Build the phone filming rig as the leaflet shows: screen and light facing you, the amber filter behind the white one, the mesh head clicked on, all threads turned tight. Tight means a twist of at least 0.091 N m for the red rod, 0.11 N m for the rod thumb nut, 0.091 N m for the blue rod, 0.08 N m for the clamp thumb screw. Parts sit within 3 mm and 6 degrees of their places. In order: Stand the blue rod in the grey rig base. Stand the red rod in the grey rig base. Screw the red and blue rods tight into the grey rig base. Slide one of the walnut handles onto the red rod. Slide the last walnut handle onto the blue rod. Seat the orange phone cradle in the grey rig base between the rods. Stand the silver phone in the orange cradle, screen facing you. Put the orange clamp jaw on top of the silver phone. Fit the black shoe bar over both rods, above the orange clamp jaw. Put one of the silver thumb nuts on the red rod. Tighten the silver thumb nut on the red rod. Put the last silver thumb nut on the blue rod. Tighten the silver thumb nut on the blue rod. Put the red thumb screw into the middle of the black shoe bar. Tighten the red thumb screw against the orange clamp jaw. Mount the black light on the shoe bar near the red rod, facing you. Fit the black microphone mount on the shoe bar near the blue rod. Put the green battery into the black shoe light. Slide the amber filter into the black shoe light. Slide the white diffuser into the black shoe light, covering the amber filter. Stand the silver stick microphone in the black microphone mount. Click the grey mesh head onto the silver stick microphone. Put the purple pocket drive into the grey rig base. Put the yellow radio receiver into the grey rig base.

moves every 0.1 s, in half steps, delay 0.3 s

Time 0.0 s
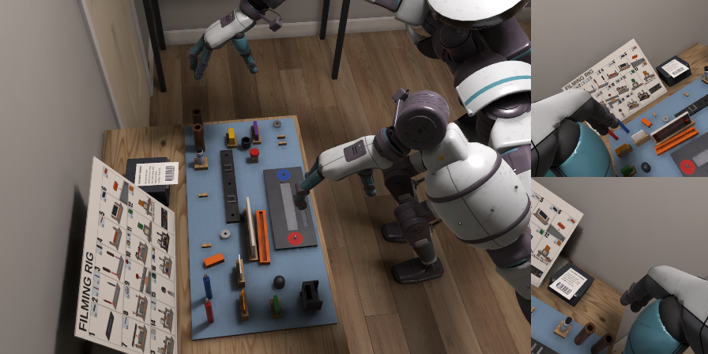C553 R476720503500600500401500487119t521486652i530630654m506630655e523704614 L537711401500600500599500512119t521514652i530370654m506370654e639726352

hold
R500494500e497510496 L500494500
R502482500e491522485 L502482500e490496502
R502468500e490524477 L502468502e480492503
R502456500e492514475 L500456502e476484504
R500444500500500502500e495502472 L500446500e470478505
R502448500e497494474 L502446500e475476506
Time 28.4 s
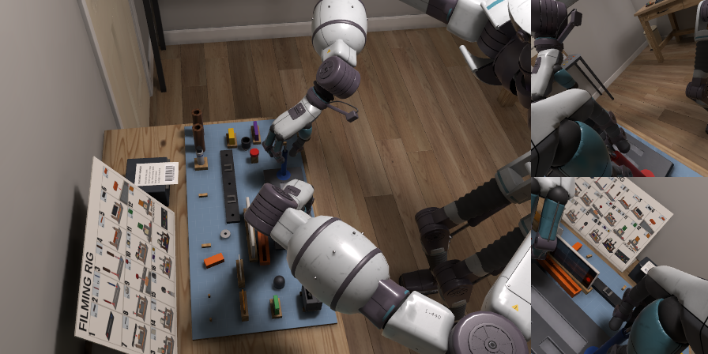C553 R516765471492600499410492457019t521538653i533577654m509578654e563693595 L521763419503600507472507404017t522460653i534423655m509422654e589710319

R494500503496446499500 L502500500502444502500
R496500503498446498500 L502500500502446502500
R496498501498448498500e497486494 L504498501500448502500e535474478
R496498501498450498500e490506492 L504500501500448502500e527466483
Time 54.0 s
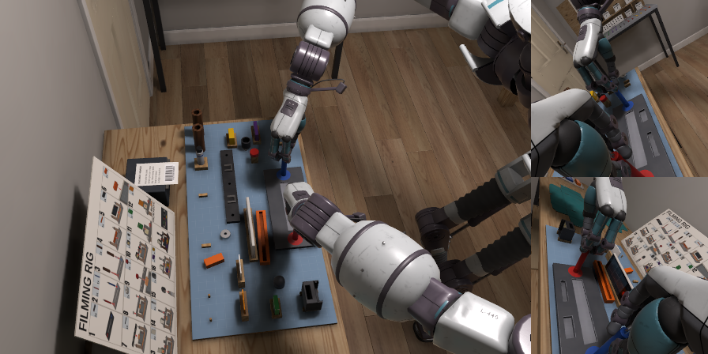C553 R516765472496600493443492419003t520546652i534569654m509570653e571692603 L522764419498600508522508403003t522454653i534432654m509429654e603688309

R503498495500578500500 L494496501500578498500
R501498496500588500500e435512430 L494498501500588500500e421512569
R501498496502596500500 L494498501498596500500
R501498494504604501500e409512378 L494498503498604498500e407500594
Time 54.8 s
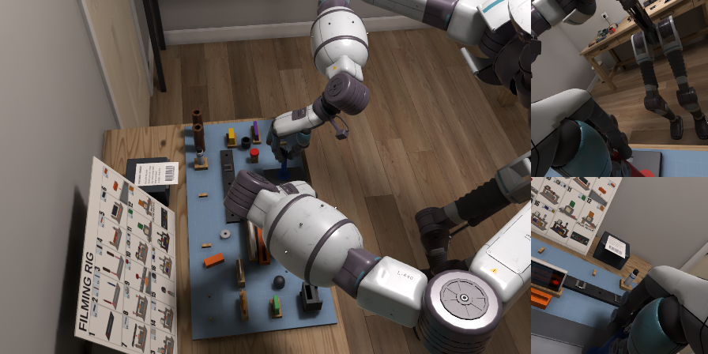C553 R516765471492600499403492521003t520546652i534569654m509570653e554699584 L521764419506600506419509442003t522454653i534432654m509429654e577696329

Rt504509498i498494498
L502498502498502500500
Rt504506499i498495498m500499500 L500498500
hold
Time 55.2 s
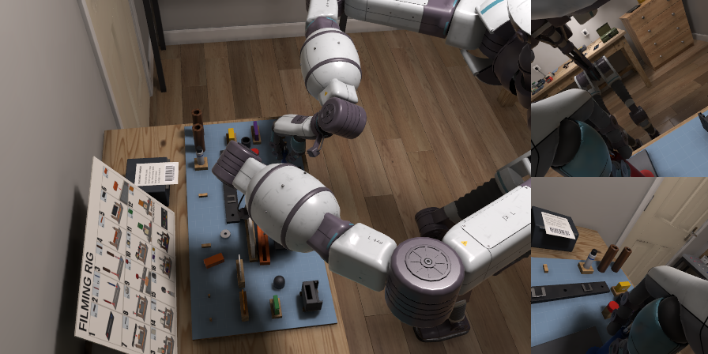C553 R516765470493600504425492565003t520546652i534569654m509570653e543703564 L520764419509600502401509487003t521453653i534432654m509428655e566695344

Rm500498500
R502498502 L500496500
hold
R502496502
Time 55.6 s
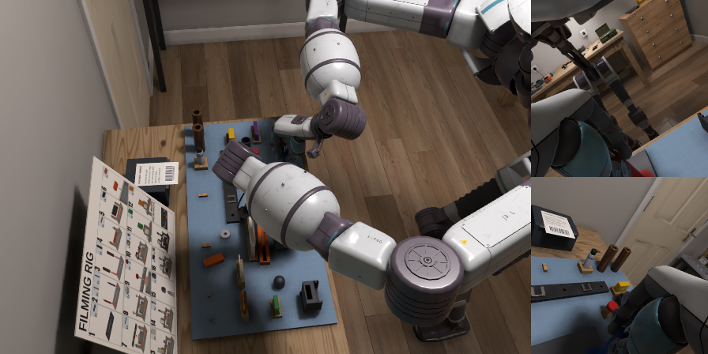C553 R516765470493600505424492565004t521546653i534570654m509570654e543702563 L520764419509600501401509488003t521453653i534432654m509428655e566695344

Rt502508498i498493498m500498499
R502498502t502509497i498492497m500497498
Rt502507498i499493498m500498499 Lt498492498i499503499
Rt501503499i500498499m500499500e499484496 Lt499497499i500501500m500502499
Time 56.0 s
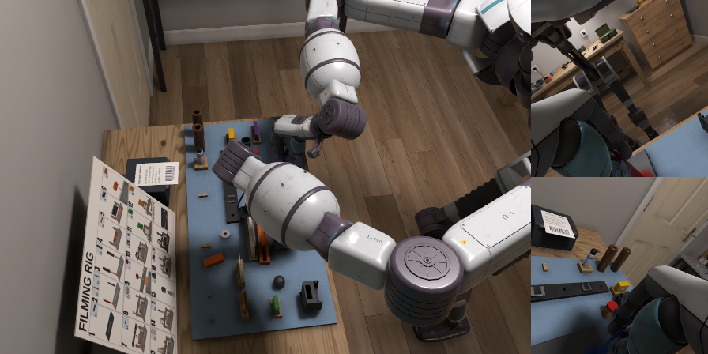C553 R516765470493600505424492565004t522546653i534570655m509570654e543702563 L520764419509600501401509488003t521453653i534432654m509428655e566695344

R502496502500498500500t500499500i500501500m500501500e499474496 L502496500500498500500t500501500i500499500m500499500
Rm500501500e500472498 L502496500500496500500
R500498500500492500500t500499500i499501500m500501500e501472508 L502498500500490500500t500501500m500499500
R500498502500454500500t500499500m500502500e521466549 L502498500500454500500i500499500
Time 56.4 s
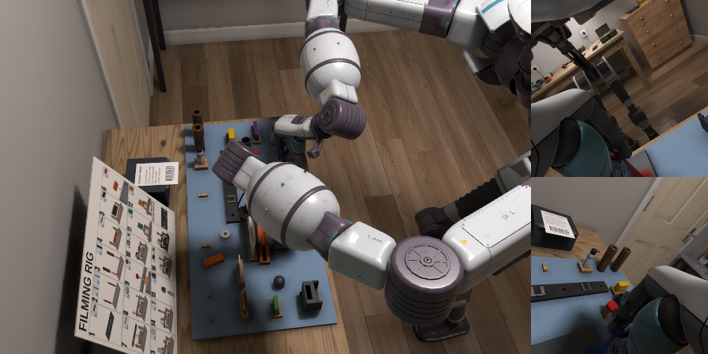C553 R516765470493600505424491565004t522546653i534571655m509570654e543701563 L520764419509600501401509487004t521454653i534431655m509428655e566695344

R501498504500410500500t500497500i500502499m500503500 L502500498500412500500t500502500i500497500m500498500e554506427
R503496506500392500500t500495500i500505499m500506500e574494629 L503498495500394500500t500506500i500492500m500495500
R503496506498394500500t500495500i500505500 L506496497502394502500t500505500i500492500m500495499
R501500508496400501500t500497500i500503500e586502619 L504500499502400502500m500498499e588500411
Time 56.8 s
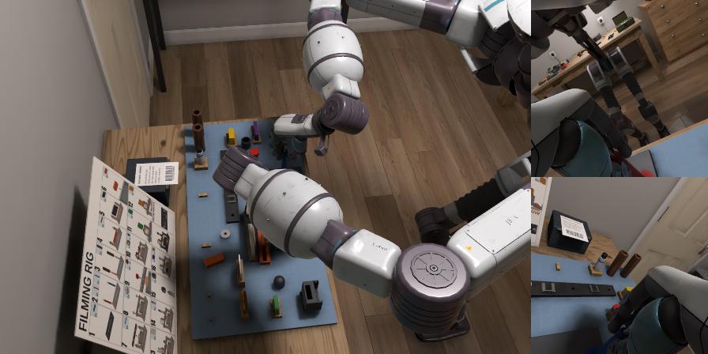C553 R516765471493600504412491546008t521544653i534572655m509572654e544695566 L520764419508600502407509465007t521455653i534430655m509426655e568695341

R499500506496406501500e580490598 L504500497504408501500i500499500m500501500
R499498504496412499500 L504500497504412501500
R498498502496422499500 L504498497504422501500e575484442
R497498505496434499500 L504500499504436501500i500501500
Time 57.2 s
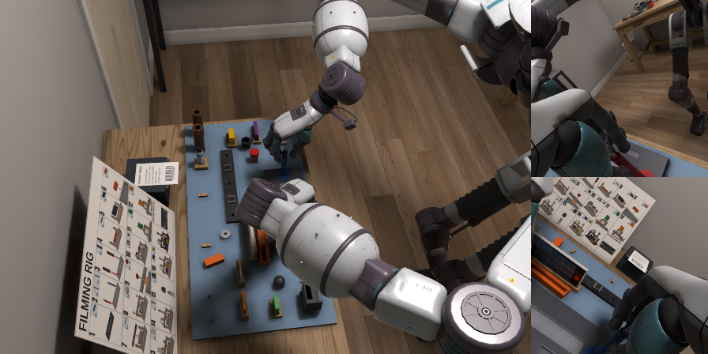C553 R517765471492600500404492473018t521539653i534577654m509577654e559693590 L521764419504600506456507411018t521460653i534422655m509422654e584695323

R497500505496442499500 L504498501502444502500
R496502503496446499500e512482510 L504502501502444502500e543468476
R496500501498448498500 L502500502502446502500
R496498501498450498500 L504500501500450502500
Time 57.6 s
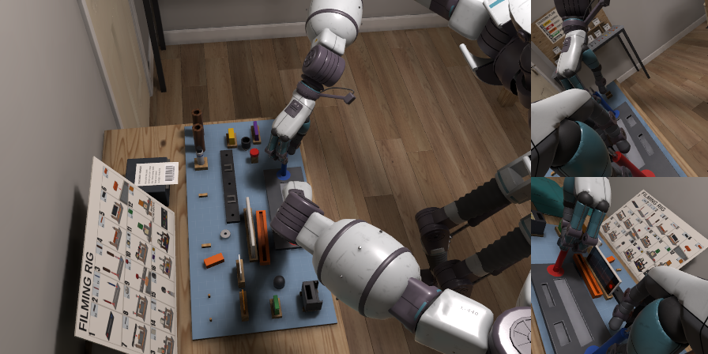C553 R517765472494600495431492428018t521539653i534577654m509577654e570691602 L521764419500600508507508401017t521460653i534423655m509423655e598691312

R496498501498452498500 L504500501500454502500
R494500501498454498500e491528494 L502500502500454502500e514454500
R496502501500454498500e486550492 L503500504500454500500e511468496
R498502500500454498500 L505500505500454500500e511508492
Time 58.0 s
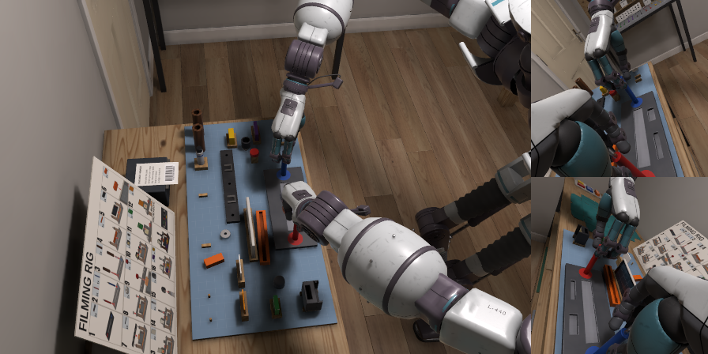C553 R516765472496600492463492408018t521539653i534577654m509577654e571687602 L522764419497600507543508410017t521460653i534423655m509423655e604684308

R498500498500450498500 L505500503500450500500e510548486
R497498496500446498500 L502502500498446502500
R497502496500444498500 L502502500498444502500
R496502499500442500500 L500500502498444502500e483534507
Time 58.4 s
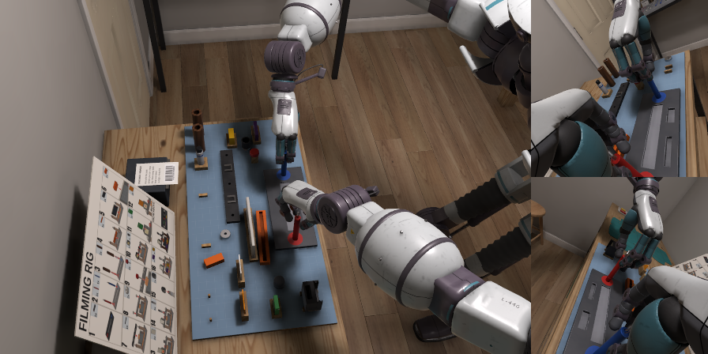C553 R516765472499600491495491400018t521539653i534577654m509577654e569695601 L522763420495600506571508430017t521460653i534423655m509423655e607680307

R496502501502434500500 L501502504498434500500
R496500499502420500500 L501502504498420500500e439518535
R497504496504410497500e436512412 L499502506498410502500
R495502495504402497500 L497502507496402501500
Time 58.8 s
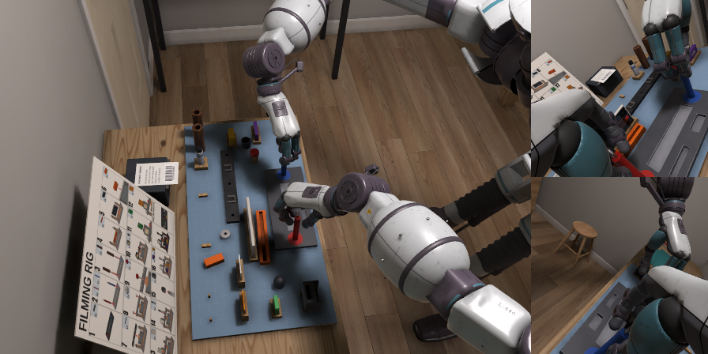C553 R515765472502600491537491407018t521539653i534577654m509577654e562700594 L522763419493600503593508465017t521460653i534423655m509423655e606688307

R495496493504394499500t500501500e433494384 L497498507496394501500t500499500i500501500m500502500e385510597
R499504494504386499500t500505500i500497500m500496500e438494377 L499504506496388499500t500495500i500505500m500505500
R499498494504388501500 L499500506494388499500m500506500
R499498494504426501500t500504500i500496500m500496500e468490424 L499500506493426497500t500495500i500505500m500506500e428512586
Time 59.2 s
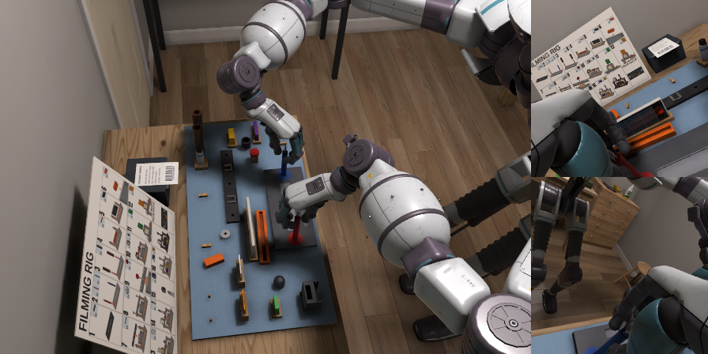C553 R515765472507600494586491450018t521539653i534577654m509577654e550703577 L522764420492600500595508531017t521460653i534423655m509423655e591691317

Rt500504500i500496500m500496500 Lt500501500i500505500m500506500e467488542
Rt500499500i500496500m500496500 L502498502i500505500m500501499e489474516
R502498502504506501500i500496500m500496500 L505498503498508498500i500506500e499474504
R500500502502538500500i500496500m500495500 L502500502498540498500t501496499i499501499m500504498e524470473
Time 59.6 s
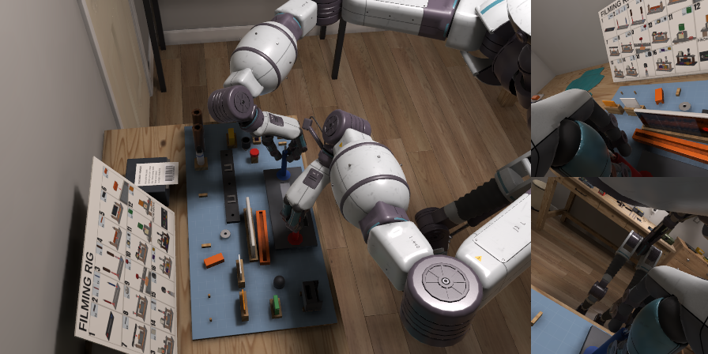C553 R514765471509600499599491511009t522544653i534573654m509573654e540702557 L521764421494600495558508581007t521457653i534429655m509429655e572696336

R501500504500576500500i500495500m500501500 L502500498500576500500t501491498i499503498m500507498
R501500506500598500500t500503499i499499499m500500499e543508596 L506500497500598500500t501487497i498504498m500508497
R503500506498608500500t501507498i499498498m500497498 L508500497502606500500i499504498m500507497
R501500506496606501500t501511497i499497498m500494498e565500614 L503498495502606502500
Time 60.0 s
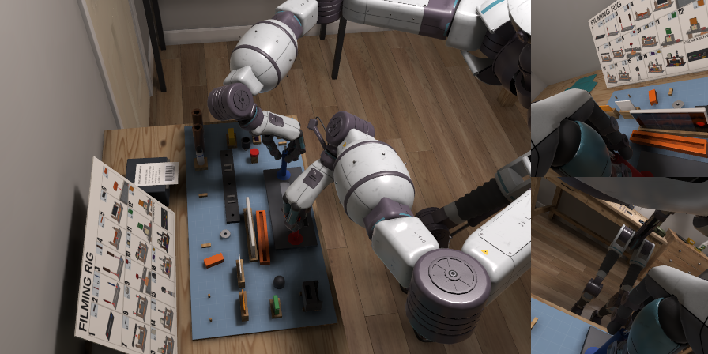C553 R515765471509600500599491493007t521542653i534570655m509569655e541702558 L521764421494600494572509568005t521457653i534433655m509430655e573690336

R501498506496598501500t501511497i499496499 L503498493504598501500i499505498
R503498504496592501500m500494498e565488592 L501498494504590501500
R503498504496580499500 L499500496504580499500
R503498504496566501500 L499500496504566499500
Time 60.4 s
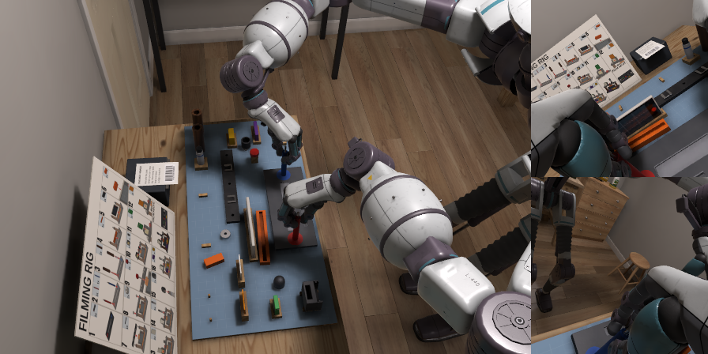C553 R515765472506600495568493427004t521545652i534569654m509570655e551702579 L522764420492600498600508501003t522455653i534432654m509430655e592688316

R502498502496556501500m499494497e541482548 L499498496504556499500e530480485
R502498502496554501500 L499498496504554499500
R502498502498554502500 L500498498504552499500
R502498502498552502500 L497498496502550500500
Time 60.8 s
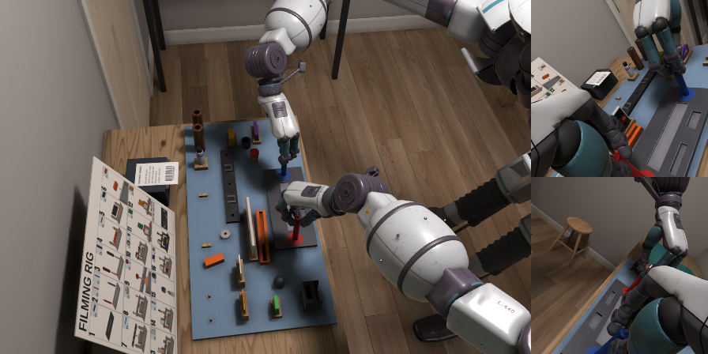C553 R515765472502600493521492402004t521545652i534569654m509570655e562700594 L522764420493600503586508450003t522454653i534432654m509430655e606687307

R502498502498548502500e522472522 L497500496502548500500e489486506
R502498502498548500500 L498498498502548500500
R502498500498548500500 L496498499500548500500
R502498500500548502500e512502510 L495500497500548498500e477532506
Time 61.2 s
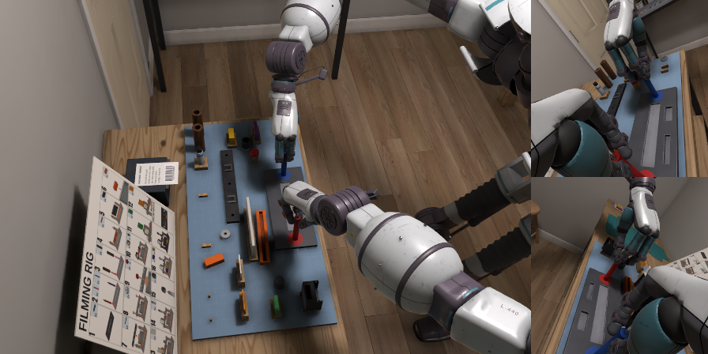C553 R516765472499600492483492402003t521546652i534569654m509570654e568695601 L522764419494600506561508422003t522454653i534432654m509430655e607683307

R504498499500552502500 L495498497502552498500
R504498499500556502500 L496498499502556498500t498490497m499508497
R502498500500558502500 L496498499500556500500e458530526
R502498498500558502500 L496500499500556500500
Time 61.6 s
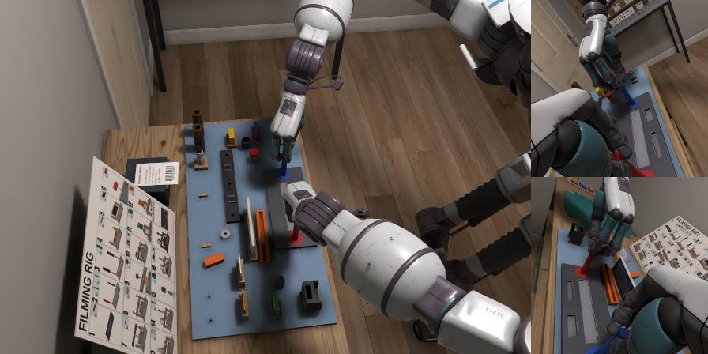C553 R516765472496600493451492413003t521546652i534569654m508570654e571692603 L522764419497600508531508405003t523454653i534432654m509430655e604686308

R502498498500566502500e470514471 L496500499500566498500e444520538
R502498498500580502500 L494500499500580498500
R501498496500590502500e437510430 L494500501498590498500e416512568
R501498496500598502500 L494500501498598498500e407504585
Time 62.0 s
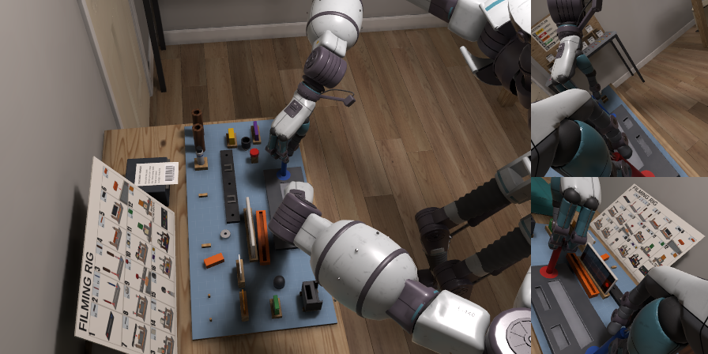C553 R516765471494600495419492441003t521546652i534569654m508570655e570696602 L521764419500600509489509401003t522454653i534432654m509430655e597693312

R501498496502606502500 L494500503496604499500
R499498496504608501500e414520367 L494500503496606499500e416496598
R499498496504606499500e428522369 L497500505496606499500
R501498496504584499500e448506400 L497500505496584499500
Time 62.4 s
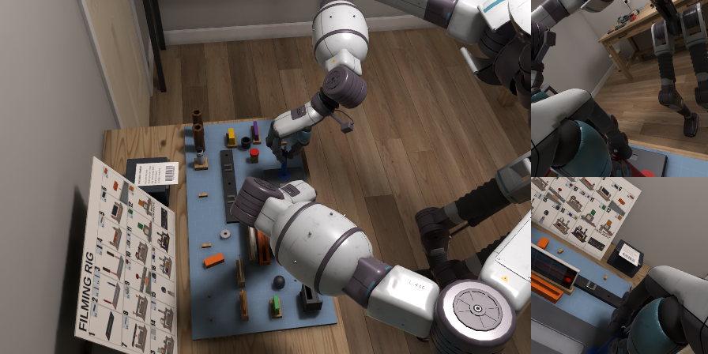C553 R516765471492600498400492504003t521546652i534569654m508570654e558698589 L521764419505600508430509429003t522454653i534432654m508430655e581696325

R502498498506542501500 L498500502496542499500t498491497i499504499m500508496
R502498500506512501500 L500500500496512501500
hold
hold
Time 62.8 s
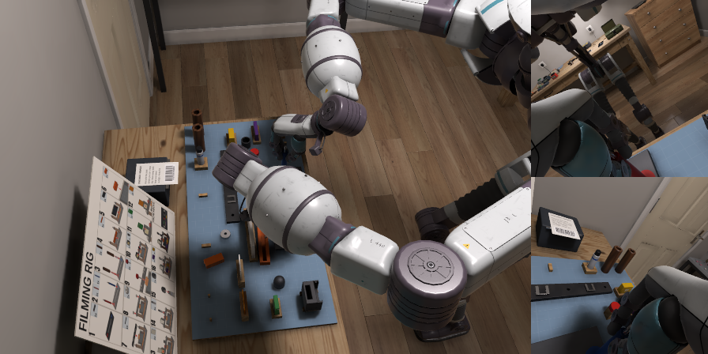C553 R516765470493600504424493564003t521546652i534569654m508569654e544702566 L520764419509600503401509486002t522454653i534432654m509430655e567695343

R500498502500498500500t500504499i499497499m500497499e500486502 L498500500498498500500t499495498i499502499m500504498
R500498500t500501500i500500501m500500501e500480500 Lt500499500i500499500m499500500
R500498500500496500500t500499500i500501500m500501500e500474500 L500500500500496500500t500501500m500499500
R500498500500488500500e503472508 L500500498500488500500t500501500
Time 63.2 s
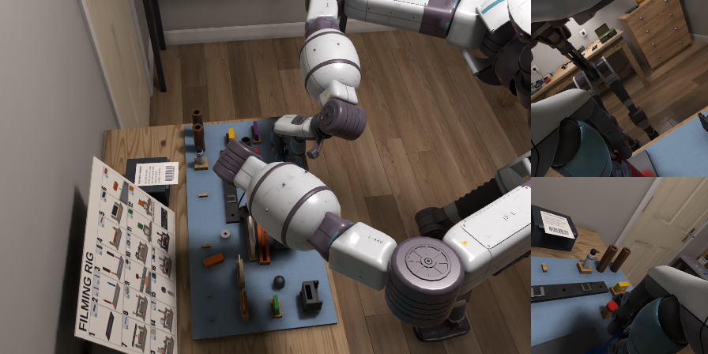C553 R516765470493600506425491565003t522546652i534569654m508569654e542702563 L520764419509600502401509488003t522454653i534432655m509430655e566695344

R501500504500450498500t500499500i500501499m500501499e525468552 L502500498500448500500t500501500i500499500m500499500e529504458
R501500504500408498500t500499500i500501500m500502500 L501500496500408500500t500501500m500499500
R503496506500392500500t500496500i500505500m500505500 L503498495500392500500t500505500i500495500m500495500e573504410
R503498506498394500500t500496499m500505500 L506500497502394500500i500492500m500494499
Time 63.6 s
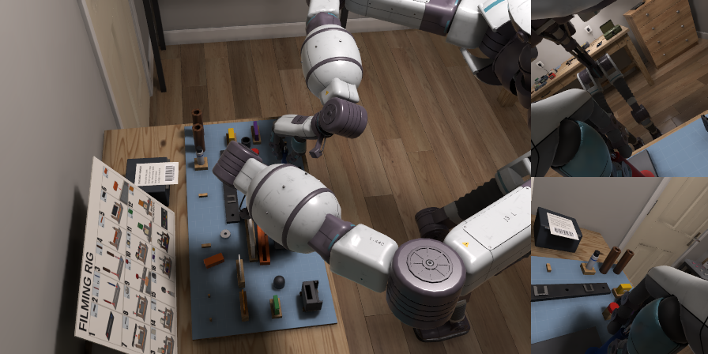C553 R516765470493600505419491558006t521544653i534571655m508570654e543697563 L520764420508600502402509480006t522456653i534430655m509428656e567695343

R501498506496402501500t500497500i500503500 L504498497502402500500t499504500i499492499e588494411
R499500506496408501500t500499500i500502500m500502500 L504502497504408499500i499497500m500499499
R499498504496412499500 L504498497504412501500e583486430
R497498505496424499500 L504498499504424501500i500502500
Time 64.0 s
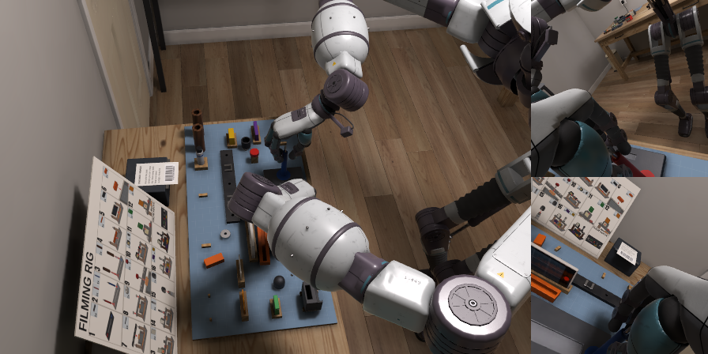C553 R516765471492600501401492488014t522540652i534575655m508575654e555692585 L521764419505600506443508418016t522460653i534424655m509423655e580696327

R497498505494436499500m501500500e537482534 L506498499502436502500
R496500503496442499500t500500501 L504500501502444502500
R496498503498446498500 L502498502502444502500e546466472
R496500503498448498500 L504500499502446502500
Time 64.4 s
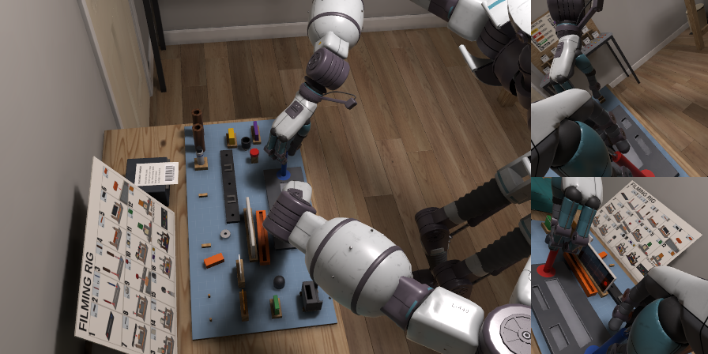C553 R517765471493600496425492435016t521540653i534576655m508577654e568692600 L521764419501600508498508400018t521461653i533423655m509423654e595693314

R496498501498450498500 L504498499500450502500
R496498501498452498500 L505500503500454502500e519456495
R494500501498454498500e491532494 L503500504500454502500
R494502501500454498500e488556492 L503500504500454502500e514474498
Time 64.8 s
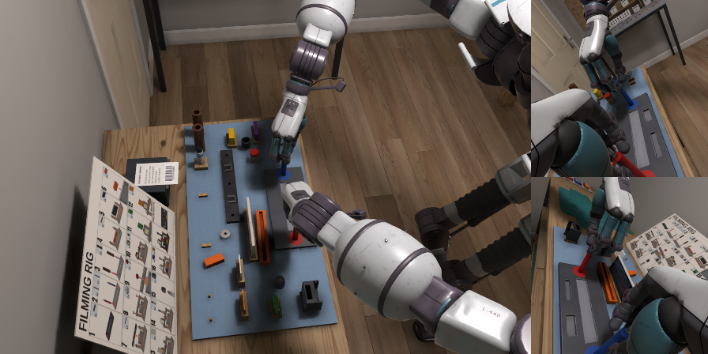C553 R516765472496600493455492411016t521540654i534576655m509576654e571687603 L521764419498600508536508407017t521461653i533423654m509423654e603686308

R498504500500454498500 L505502503500454500500e512518490
R498500498500450498500 L504502501500450500500
R497498496500446498500 L502500500500446502500
R498500498500444498500 L500498502498444502500
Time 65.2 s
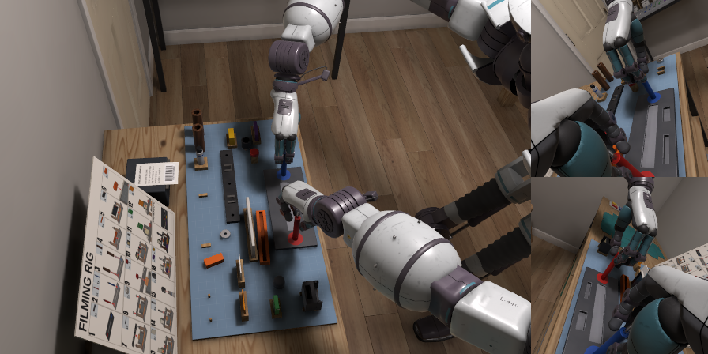C553 R516765472498600492488491401016t521540654i534576655m509576654e569693601 L522764419495600506565508425017t521461653i533423654m509423654e606679308

R498500498500442500500 L501500504498442500500
R496502499502432500500e451514440 L501500504498432500500
R495502497502420498500 L501502504498420500500
R495502495502410498500e435506408 L499500504498410502500e415510558
